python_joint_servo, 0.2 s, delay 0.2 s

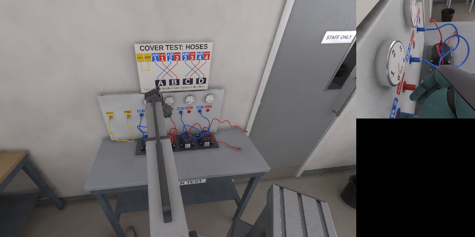R joints 54 98 213 -23 -73 123, 478 -690 1110, 56 -41 -72, -82 -38 -42, 27, tips 22 26 122, 21 68 123, 4 69 120, -12 65 114, -22 47 96. Torso joints 699. Base. Head -64 35. Camera -9 90 1696, 35 -74 -58, -90 -43 0
arm.servo_j([0.935, 1.707, 0.213, -0.403, -1.266, 2.148])
arm.gripper.move(0.027)
arm.move_thumb(0.022, 0.026, 0.122)
arm.move_index(0.021, 0.068, 0.123)
arm.move_middle(0.004, 0.069, 0.120)
arm.move_ring(-0.012, 0.065, 0.114)
arm.move_little(-0.022, 0.047, 0.096)
torso.move(0.699)
base.move(0.000, 0.000, 0.000)
head.move(-1.123, 0.615)

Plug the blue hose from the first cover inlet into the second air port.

arm.servo_j([0.926, 1.696, 0.203, -0.433, -1.224, 2.185])
arm.gripper.move(0.029)
arm.move_index(0.021, 0.067, 0.123)
arm.move_middle(0.004, 0.074, 0.123)
arm.move_ring(-0.013, 0.074, 0.120)
arm.move_little(-0.023, 0.055, 0.103)
